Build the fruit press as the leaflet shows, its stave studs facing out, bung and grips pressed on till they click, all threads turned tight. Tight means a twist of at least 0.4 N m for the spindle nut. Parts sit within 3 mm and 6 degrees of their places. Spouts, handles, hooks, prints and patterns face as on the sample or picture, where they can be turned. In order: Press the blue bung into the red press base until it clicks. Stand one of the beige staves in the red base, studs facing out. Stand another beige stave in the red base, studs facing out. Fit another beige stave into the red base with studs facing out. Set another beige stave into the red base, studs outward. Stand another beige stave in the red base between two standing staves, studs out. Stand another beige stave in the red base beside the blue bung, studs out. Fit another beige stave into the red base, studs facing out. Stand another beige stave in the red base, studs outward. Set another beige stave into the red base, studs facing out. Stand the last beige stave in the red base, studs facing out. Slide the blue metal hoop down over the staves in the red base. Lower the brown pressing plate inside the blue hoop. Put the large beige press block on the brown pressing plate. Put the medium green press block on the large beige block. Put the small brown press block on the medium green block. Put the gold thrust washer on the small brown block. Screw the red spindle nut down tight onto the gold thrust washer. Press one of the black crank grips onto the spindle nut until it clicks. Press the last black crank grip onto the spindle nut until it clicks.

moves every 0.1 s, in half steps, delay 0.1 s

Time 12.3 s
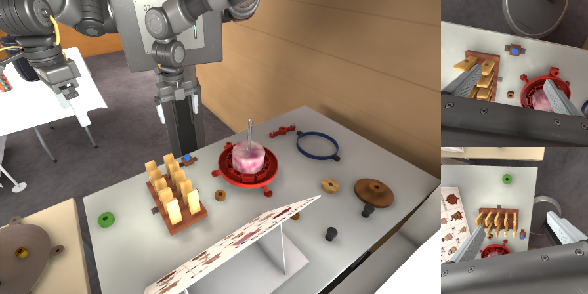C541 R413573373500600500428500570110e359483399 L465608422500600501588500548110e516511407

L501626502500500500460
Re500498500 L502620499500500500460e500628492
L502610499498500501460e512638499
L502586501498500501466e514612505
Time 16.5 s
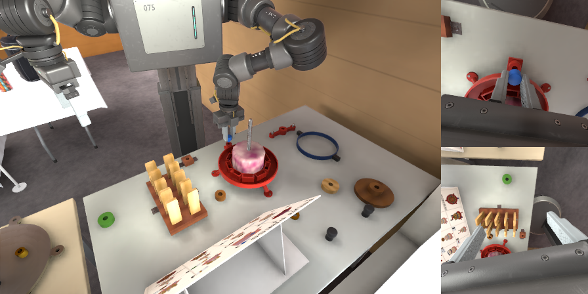C541 R413572373500600500428500570110e359483399 L508644434500600502588499547022e559548412

L500520500
L500512500
hold
L501504502
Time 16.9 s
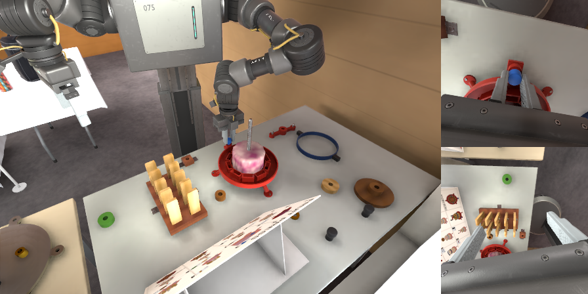C541 R413572373500600500428500570110e359483399 L508647434500600502588499547022e559552413

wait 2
L501502502500500500510
L501502502500500500509
hold
L500502500
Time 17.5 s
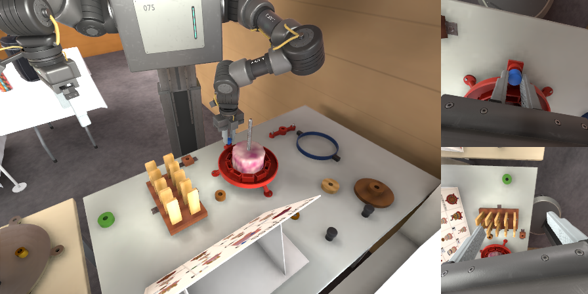C541 R413573373500600500428500570110e359483399 L508647434500600501588499547027e559552413

L500492500e495484495
L500476500e492472494
L498472501
L498478501498500501500
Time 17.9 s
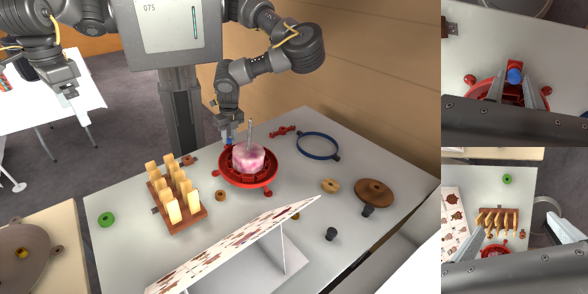C541 R413572373500600500428500570110e359483399 L508646434500600501588499547031e559550412

hold
L500496500498500501500
hold
L500500500500500500469
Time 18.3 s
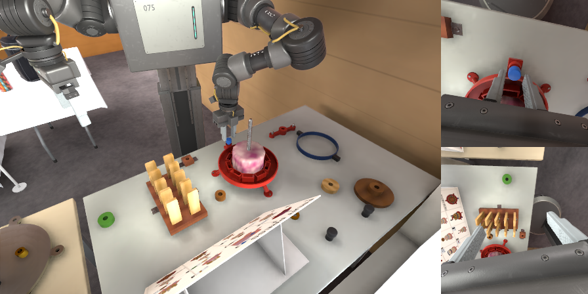C541 R413572373500600500428500570110e359483399 L508643434500600500588500547031e558548412

hold
hold
hold
hold
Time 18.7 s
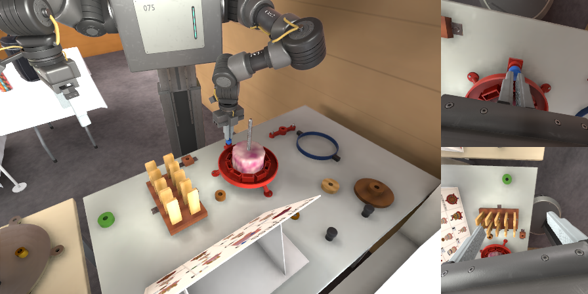C541 R413572373500600500428500570110e359483399 L508643434500600500588500547000e558548412

hold
L501504502
L501510502
L500516500
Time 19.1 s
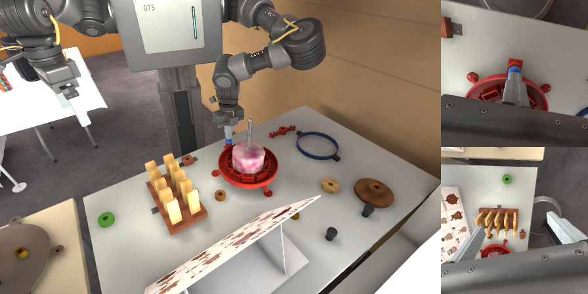C541 R413572373500600500428500570110e359483399 L508643434500600500588500547000e558548412

L500520500
L500522500
L500524500
L500528500
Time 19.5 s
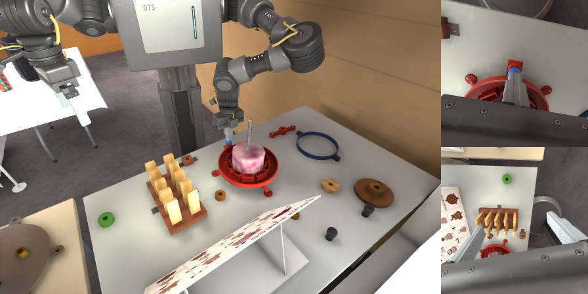C541 R413572373500600500428500570110e359483399 L508646434500600500588500547000e559550412

L500530500500500500500
L500530500
hold
hold
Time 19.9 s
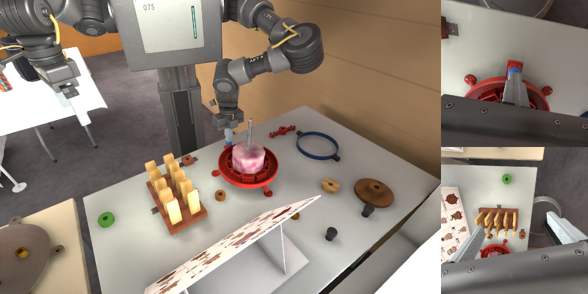C541 R412572373500600500428500570110e359483399 L508646434501600500588500547000e559551413

hold
L500514500
L499498498500500500528
L499480498
L492460494500496500500
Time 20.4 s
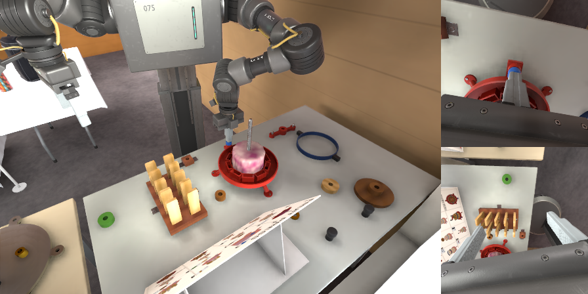C541 R413573373500600500428500570110e359484399 L508646434500600500588500547000e558551412

L471442479502480501500
L445434459505460505500
L420442437506442507500e460442482
L406456420508428508500e451458480
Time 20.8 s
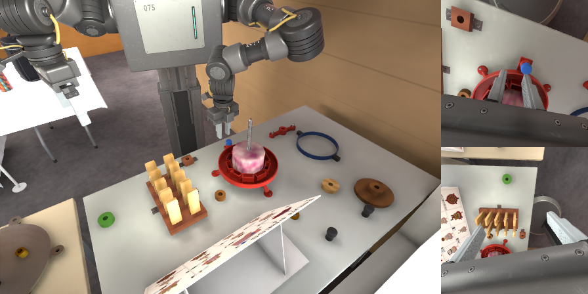C541 R413572373500600500428500570110e359483399 L501635428498600502578500563028e555542410

L398472414508424508500
L393480413505422511500
L393486413503422512500
L393490411501420512500
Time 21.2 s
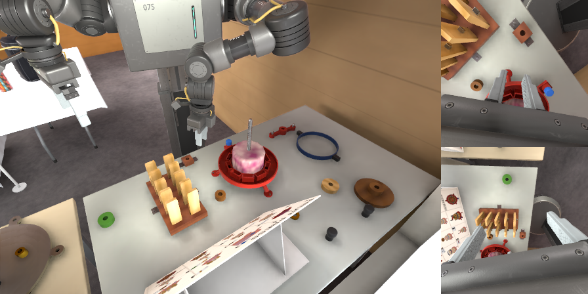C541 R413573373500600500428500570110e359483399 L482629413492600504541499591028e544536406

L392494407499418513500
L394498409497420513500
L401500411495426514500
L412502421495432512500
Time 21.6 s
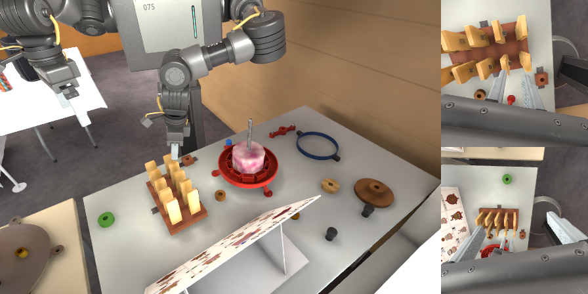C541 R413572373500600500428500570110e359483399 L458627392482598497479499598028e530540404

L434502441496450507500
L458502462497468503500
L480502481496484501500
hold
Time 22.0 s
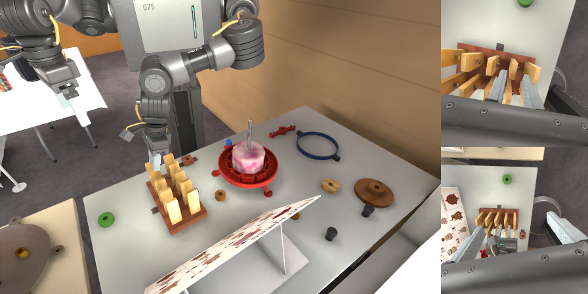C541 R412572373500600500428500570110e359483399 L446628381480597489450499586028e517544404

hold
hold
hold
L500510500
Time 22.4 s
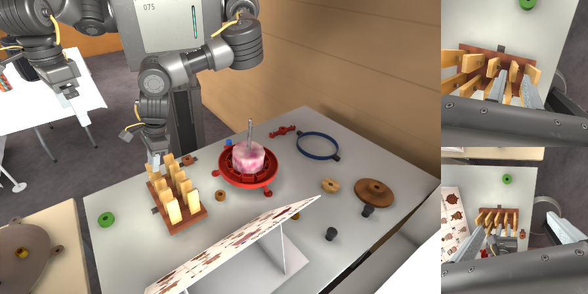C541 R413572373500600500428500570110e359483399 L446628381480597488449500586028e516544404

L502522499
L502538499
L502546501
L501542502
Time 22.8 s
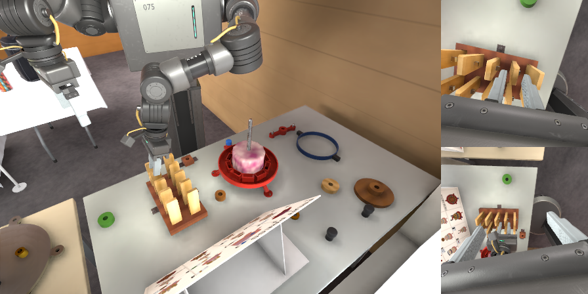C541 R413572373500600500428500570110e359483399 L446633381480597488449500586028e516547404

L500528500501502502472
L500516500
L500508500500500500500
hold
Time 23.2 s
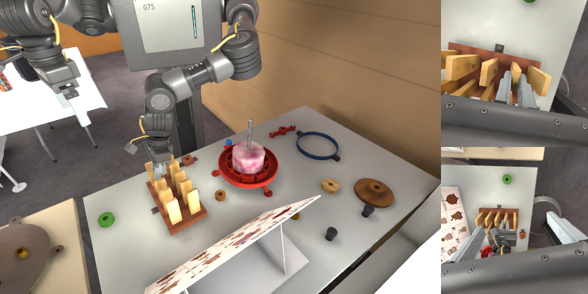C541 R413572373500600500428500570110e359483399 L446638381479597488449499586012e516551405

hold
hold
L502502499500500500500
hold
hold
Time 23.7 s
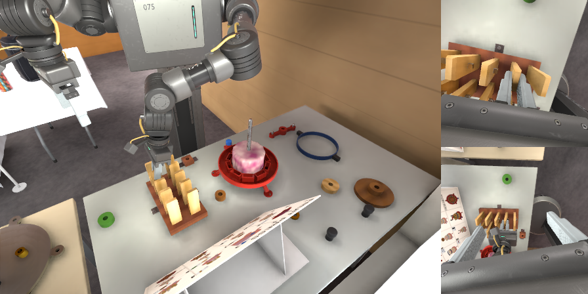C541 R413572373500600500428500570110e359483399 L446638381479597488449500586011e516551405

L500484500
L500460500
L500422500
L502392501500498500500
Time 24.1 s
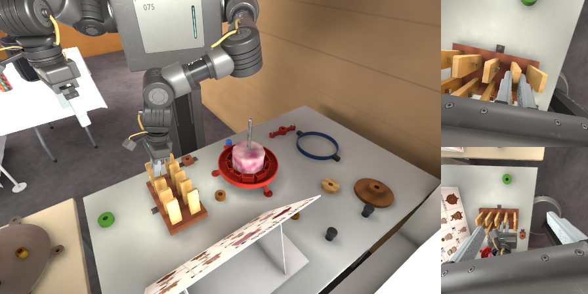C541 R413573373500600500428500570110e359483399 L446633381479597488449500586011e516549405

L510374497500492500500
L523370492500480500500e523404500
L550388480500454500500e531394506
L579408470502428499500e543390513
